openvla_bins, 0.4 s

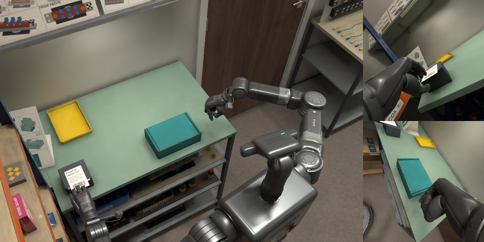R 142 -13 1706, -1 73 68, -94 -24 24, 0, tips 21 44 80, 17 47 124, 6 43 74, -10 40 66, -22 38 59. L -408 308 1545, -37 -5 93, 34 92 18, 26, tips 15 -27 125, 21 -67 125, 4 -67 125, -13 -68 121, -27 -70 109. Base. Camera 2360, 2 -62 -78

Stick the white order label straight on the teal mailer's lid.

128 128 128 128 128 128 0 128 128 128 128 128 128 128 128 128 128 128 128 128 128 128 117 114 150 128 130 131 57 128 126 128 128 130 128 128 129 128 128 130 128 128 129 128 128 128 128
